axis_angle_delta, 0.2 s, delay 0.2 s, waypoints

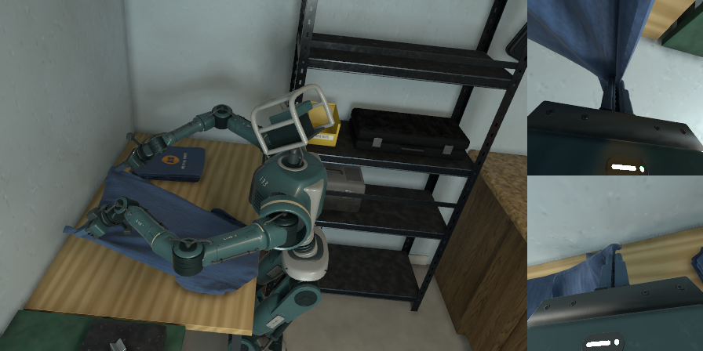R 708 -189 1028, 78 -1 -63, -1 -100 1, 2. L 707 207 1029, 80 0 -61, 0 100 0, 3. Base. Camera 140 1253 2025, -1 -83 -55, -99 -5 9

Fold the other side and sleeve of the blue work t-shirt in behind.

right position: 1.0 -0.2 0.4; rotation: -0.27 -0.95 -0.15 0.4; gripper: 0.1
left position: 1.0 -0.2 0.4; rotation: 0.06 -0.97 0.23 0.2; gripper: 0.3
base: 0.0 0.0 0.0
